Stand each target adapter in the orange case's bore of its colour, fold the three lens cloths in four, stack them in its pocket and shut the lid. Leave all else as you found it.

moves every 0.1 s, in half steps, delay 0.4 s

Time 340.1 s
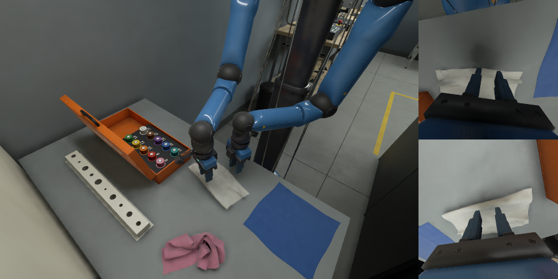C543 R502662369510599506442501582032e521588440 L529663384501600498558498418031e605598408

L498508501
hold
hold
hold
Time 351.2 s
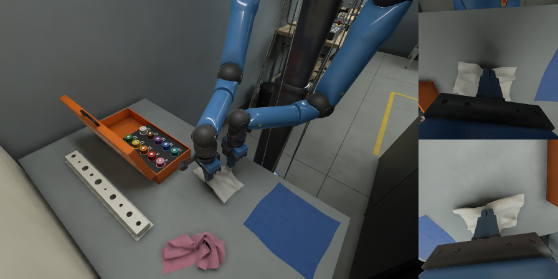C543 R504656368510599508440500580002e522588439 L526657385499600499560500420002e604598408

R490460514500520500500 L497458495498520501500
R487466517498524501500 L495464496498524501500
R486468518498526501500 L495468496500526500500
R487468520501526502500 L495468496500526500500
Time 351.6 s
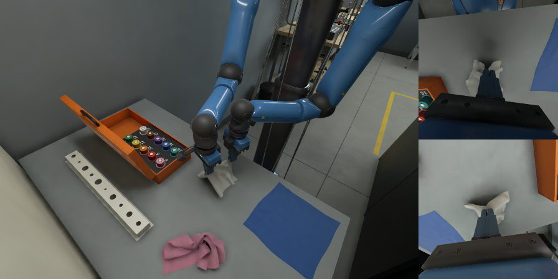C543 R503647369510599507445500584002e522589441 L527647384497600498555499417002e604598408

R487468520501526502500 L496468498500526500500
R485470521498528501500 L496468498498526501500
R484472524498528501500 L492470498498528501500
R482474528496526500500 L485474502496526500500
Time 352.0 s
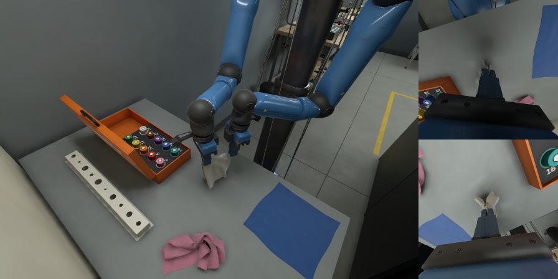C543 R500639373510599504462501592002e522591445 L526639383496600498539499408002e602597407

R479476530491524501500 L479478508493524500500
R476480534491524501500 L476480510490526499500
R475482535491524501500 L476480510488526500500
R475482535489524502500 L474480512489524502500
